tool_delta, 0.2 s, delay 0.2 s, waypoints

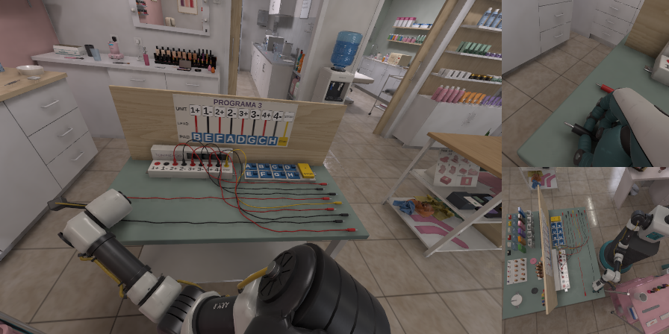R -413 565 378, -38 92 -12, -31 0 95, 0, tips 18 37 105, 19 57 107, 6 44 69, -10 40 61, -21 39 55. Base. Head -62 34. Camera 574, 7 60 79, 99 -11 0

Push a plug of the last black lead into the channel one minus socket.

R509547438491462476501t501512494i503486492m500500495r500501496l500501497 B500500500
